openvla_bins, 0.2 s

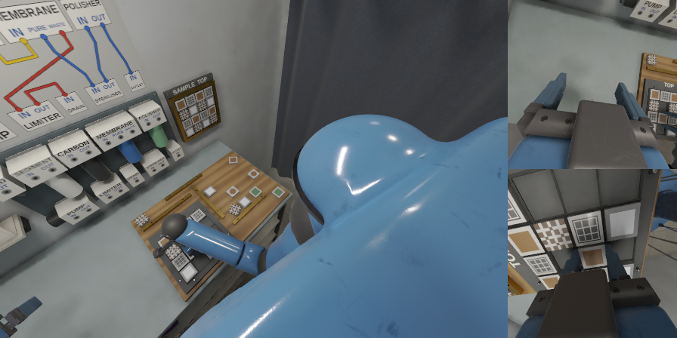R -238 314 737, 0 63 77, 73 53 -43, 47. L -562 353 424, -44 19 88, 68 -57 46, 94. Base. Camera 820, 0 -63 -77

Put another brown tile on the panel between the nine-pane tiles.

128 128 128 128 128 128 168 128 128 128 128 128 128 255 128 128 128
